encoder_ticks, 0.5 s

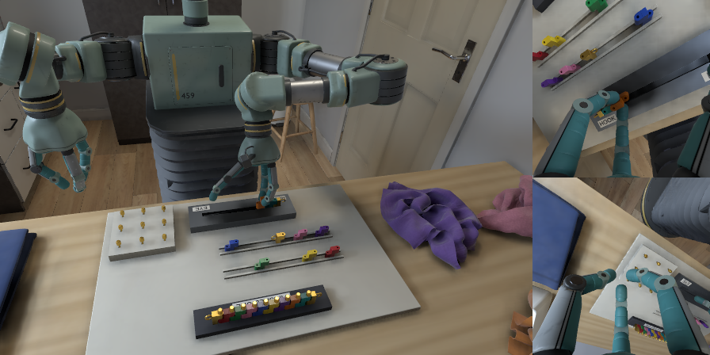R joints 104 57 -82 115 -122 131 104, 417 -286 165, 0 0 -100, 1 100 0, 18, tips 0 -17 146, 14 9 146, -14 9 146. L joints 99 28 -97 132 -140 107 -21, 425 89 62, 35 0 -94, -3 -100 -1, 74, tips 0 111 126, 12 -5 147, -10 -4 147. Torso joints 245. Base. Camera 987 -84 584, -75 24 -62, 26 96 6
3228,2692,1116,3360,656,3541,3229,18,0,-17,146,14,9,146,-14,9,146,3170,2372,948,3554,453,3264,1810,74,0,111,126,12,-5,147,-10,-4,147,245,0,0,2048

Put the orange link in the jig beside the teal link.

3228,2692,1116,3360,656,3541,3230,18,0,-18,146,15,9,146,-15,9,146,3163,2376,947,3565,451,3262,1814,60,0,113,125,6,-5,145,-3,-2,144,245,0,0,2048
